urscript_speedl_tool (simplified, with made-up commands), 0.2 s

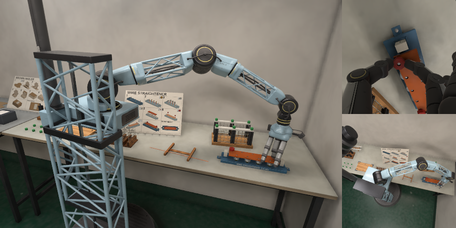R 569 582 946, 0 100 0, -66 0 -75, 21, tips 0 -23 175, 30 115 164, 0 21 177, -30 116 164. Base. Camera 653, 1 36 93, 100 -2 0

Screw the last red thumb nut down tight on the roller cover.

speedl(in_tool([-0.004, 0.002, -0.003, 0.01, -0.02, 1.16]), a=5)
rq_move(244)
set_thumb([0.000, 0.000, 0.000])
set_index([0.000, -0.024, 0.016])
set_middle([0.000, 0.000, 0.000])
set_ring([0.000, -0.023, 0.016])
set_base([0.000, 0.000, 0.00])
